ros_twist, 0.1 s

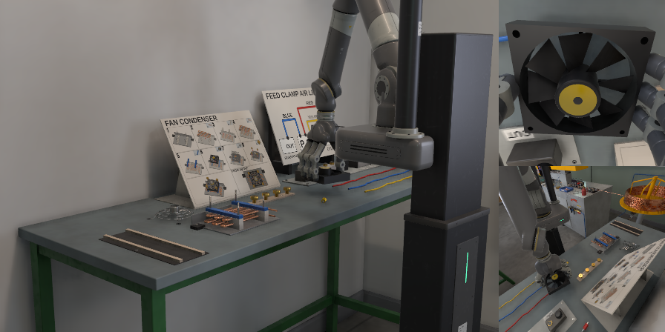R 430 -128 75, 1 0 -100, 12 99 0, 115, tips 0 -73 176, 30 65 178, 0 65 178, -30 65 178. Base. Camera -866 1416 466, 72 -67 -18, -68 -73 0

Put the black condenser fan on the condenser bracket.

twist: {linear: {x: -0.044, y: 0.265, z: 0.070}, angular: {x: -0.03, y: -0.01, z: -0.75}}
gripper: {position: 0.100}
thumb: {thumb_x: 0.000, thumb_y: -0.022, thumb_z: 0.000}
index: {index_x: 0.000, index_y: 0.000, index_z: 0.000}
middle: {middle_x: 0.000, middle_y: 0.000, middle_z: 0.000}
ring: {ring_x: 0.000, ring_y: 0.000, ring_z: 0.000}
cmd_vel: {linear: {x: 0.000, y: 0.000}, angular: {z: 0.00}}
